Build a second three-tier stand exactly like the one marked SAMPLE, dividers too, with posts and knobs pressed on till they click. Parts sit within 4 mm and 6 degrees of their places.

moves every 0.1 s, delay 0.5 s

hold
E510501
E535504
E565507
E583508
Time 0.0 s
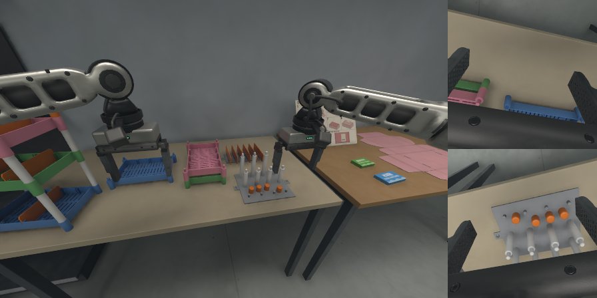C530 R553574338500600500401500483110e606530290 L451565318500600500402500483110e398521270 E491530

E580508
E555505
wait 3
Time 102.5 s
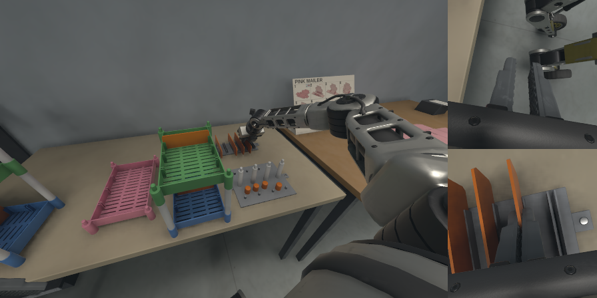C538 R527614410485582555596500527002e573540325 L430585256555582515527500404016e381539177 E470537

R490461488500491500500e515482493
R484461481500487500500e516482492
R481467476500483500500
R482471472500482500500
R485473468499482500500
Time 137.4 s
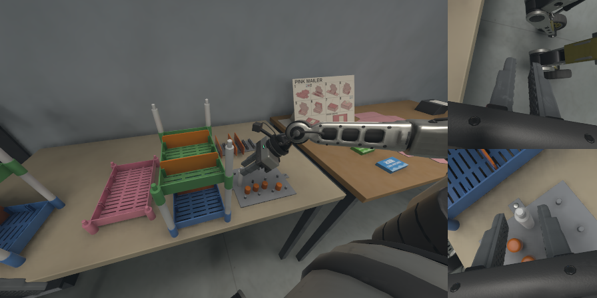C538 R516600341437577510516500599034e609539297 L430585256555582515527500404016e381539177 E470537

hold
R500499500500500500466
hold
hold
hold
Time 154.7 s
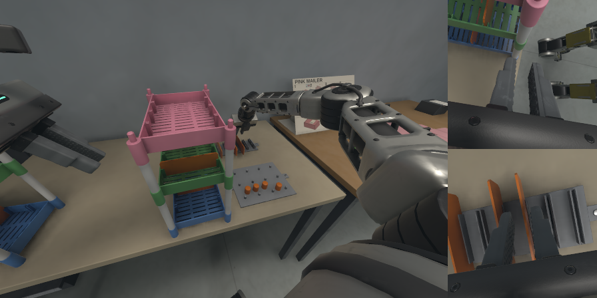C538 R518602408487588545596500527020e567536327 L449548289555582517528501404016e383524220 E470537

L500500500
hold
R500501500
R500508500
R500517499
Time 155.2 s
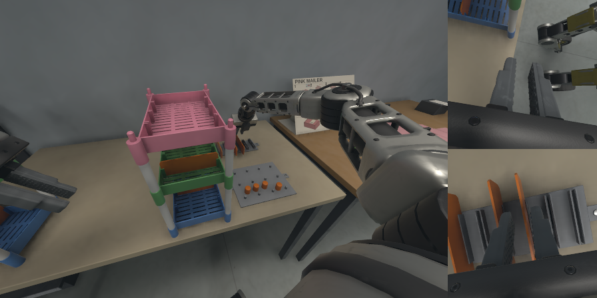C538 R518601408488588545596500527020e567536327 L438557281555582517528501404016e379529208 E470537

R500523499e496507501
R500524499e495508501
R500520499e496508501
R501515499e497507501
R500507500e498502500
R500502500
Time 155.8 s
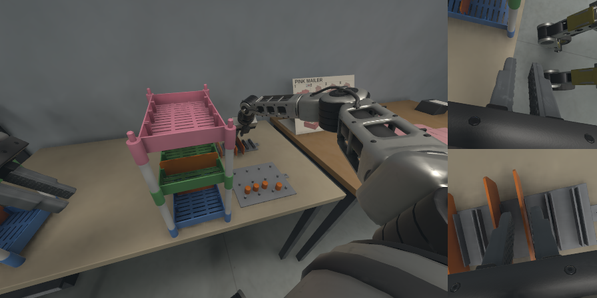C538 R518606408488588545596500527020e567538327 L438557281555582517528501404016e379529208 E470537

hold
R500500500500500500480
R500500500
hold
hold
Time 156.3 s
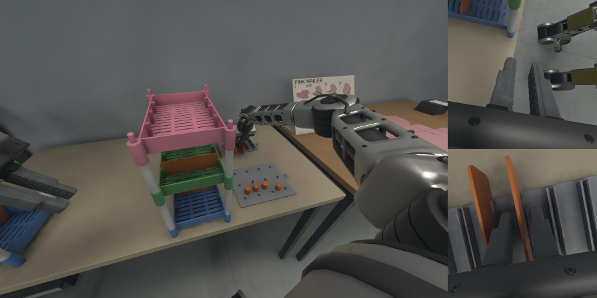C538 R518615407487588545596500527020e565542328 L438558281555582517528501404016e379529208 E470537

R500498500
R500490500
R500480498500498500500
R498468490500493500500
R495460482500488500500 L500500500
R494456476500485500500
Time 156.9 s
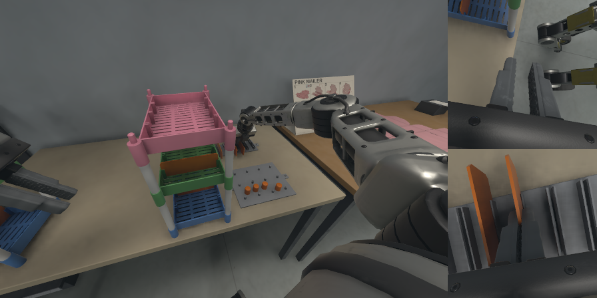C538 R518615407487588545596500527002e565542328 L438558281555582517528501404016e379529208 E470537

R493455473500483500500
R493456472499481500500
R493457471499481500500
R493457471499482500500
R494455471499482500500
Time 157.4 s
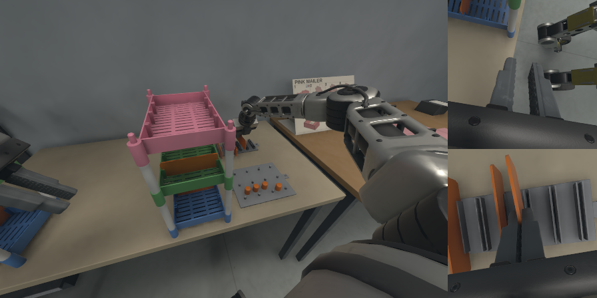C538 R517602403483588544593500536002e572535326 L438558281555582517528501404016e379529208 E470537

R494454472499481500500
R495454472500481500500e508487492
R496453473500482500500
R497452474499483500500
R498452475499483500500
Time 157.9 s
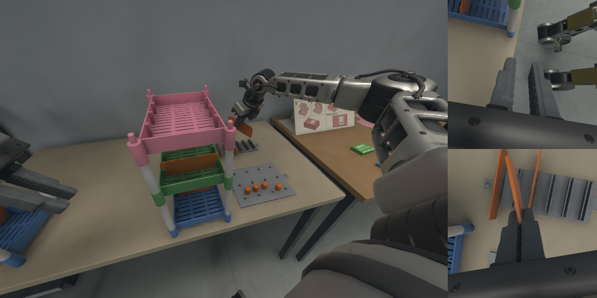C538 R514578388470588536577500564002e584529320 L438558281555582517528501404016e379529208 E470537

R497452476499483500500
R491455476500483500500
R484460476500482500500
R475470478500482500500
R467478479500482500500e476483507
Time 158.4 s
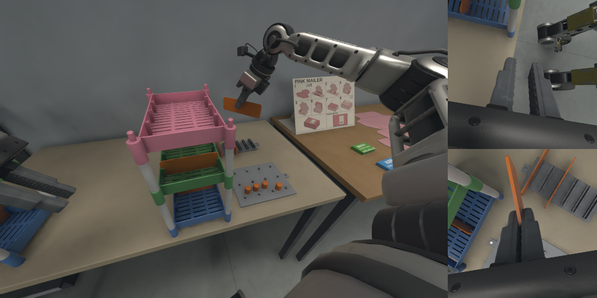C538 R512552373460588524551500586002e588522316 L438557281555582517528501404016e379529208 E470537

R459487480499482500500e471484509
R454493481500482500500
R451499482500483500500
R451503483500483500500
R455504485500485501500
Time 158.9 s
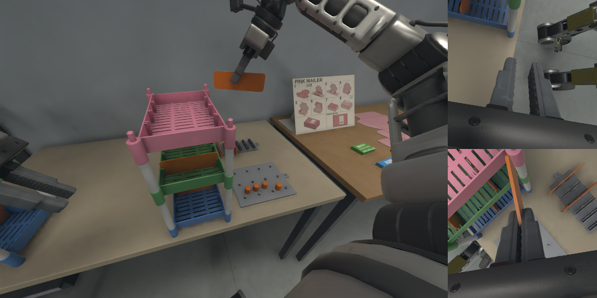C538 R505529360454588510520500598002e582515317 L438557281555582517528501404016e379529208 E470537

R461505487500487501500
R472507491500491500500
R483507495500495500500
R493505498500498501500
hold
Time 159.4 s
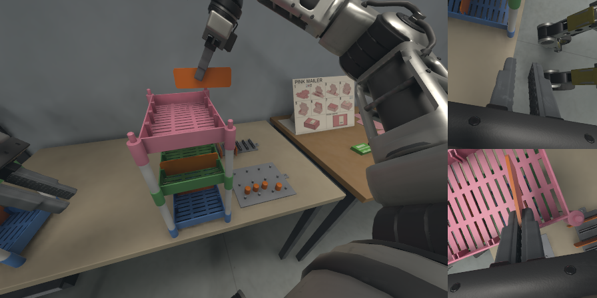C538 R481527350454589494486500599002e563509322 L438558281555582517528501404016e379529208 E470537

hold
hold
R500502500
R501504500
R501506500
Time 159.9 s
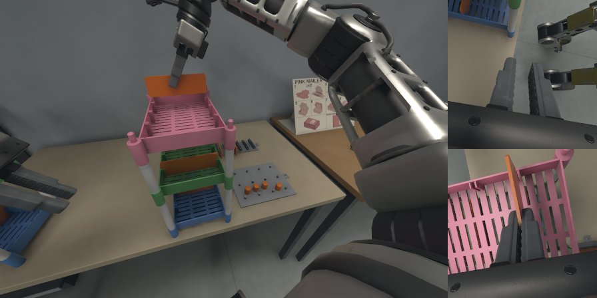C538 R467530345455588487472500596002e552509324 L438558281555582517528501404016e379529208 E470537

R500507500
R500508500
R500508500
R500505500
hold
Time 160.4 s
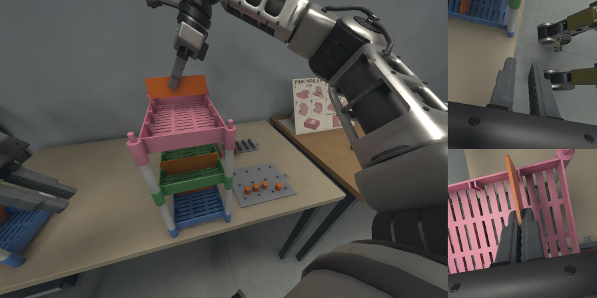C538 R468531345455588487472500596002e553510324 L438558281555582517528501404016e379529208 E470537

hold
R500505500e502499499
R500511500
R500512500
R500511500500499500512
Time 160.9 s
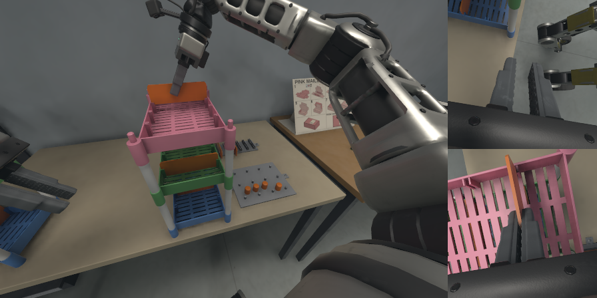C538 R468534345455588487472500596002e554512325 L438558281555582517528501404016e379529208 E470537

R500507500
hold
hold
R500498500
R500488500
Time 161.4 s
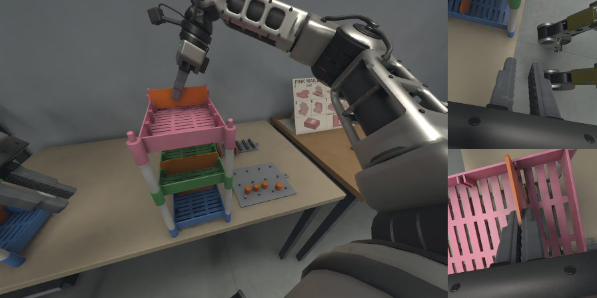C538 R467538345455588487472500596002e555512325 L438558281555582517528501404016e379529208 E470537

R500477500500501500500
R501471504500502500500
R503473510500505500500
R507485522500511500500
R511497533500516500500
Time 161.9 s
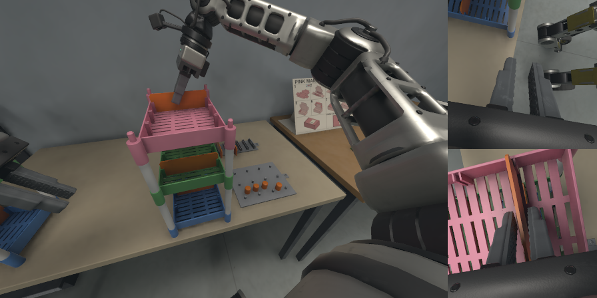C538 R468539345455588486471500596014e555513325 L438558281555582517528501404016e379529208 E470537

R513505538500518500500
R512508538500518500506
R512509538500518500500
R513511538500518499500
R513513538501518500500
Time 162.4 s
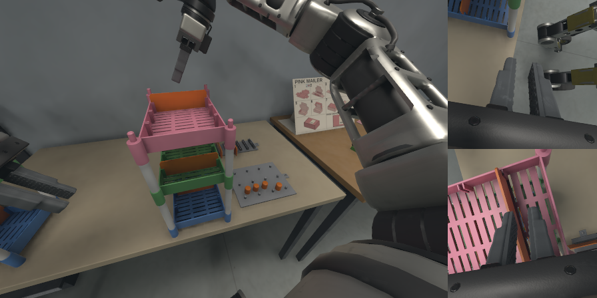C538 R470527352453588492483500599014e552508324 L438558281555582517528501404016e379529208 E470537

R514515537501519500500
R515518537500519500500
R515522536500518500500
R516527533501518500500
R518530531501518500500e504508503
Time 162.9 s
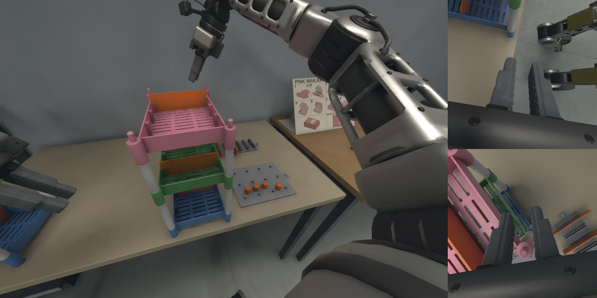C538 R476532373454588507517501599020e552510324 L438558281555582517528501404016e379529208 E470537

R519531526500518500500
R519531521500519500500
R520531516501518500500
R520531513501518500500
R520531510500518500500
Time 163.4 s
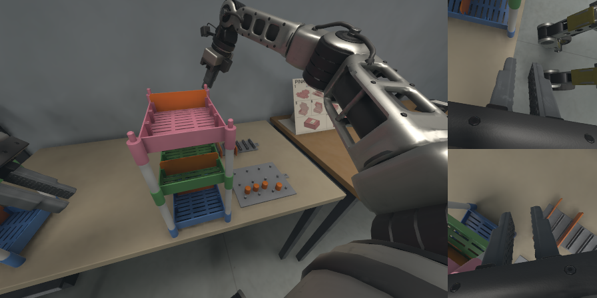C538 R485544392459588523550500587020e552514326 L438558281555582517528501404016e379529208 E470537

R520530507500518500500
R520532506500518500500
R520536505500518500500
R519543504500517500500
R518548503500515500500
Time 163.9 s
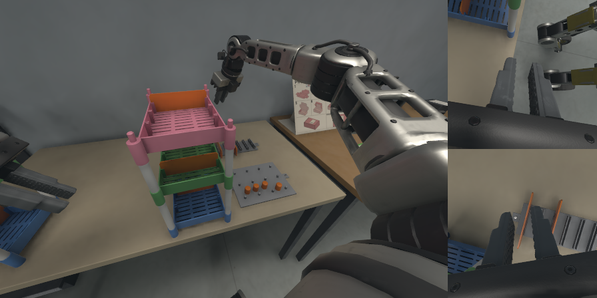C538 R495561402469588536577500564020e557519327 L438558281555582517528501404016e379529208 E470537

R513548502500511500500
R508544501500507499500
R504535500500504500500e494510503
R502525499500502500500e496508502
R500512499e498505501
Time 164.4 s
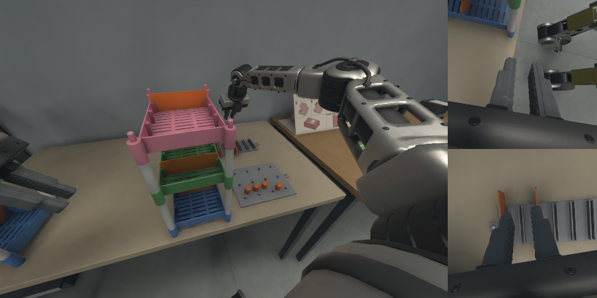C538 R506582405483588544593500536020e563525327 L438558281555582517528501404016e379529208 E470537

hold
R500500500
hold
R500501500
R500508500
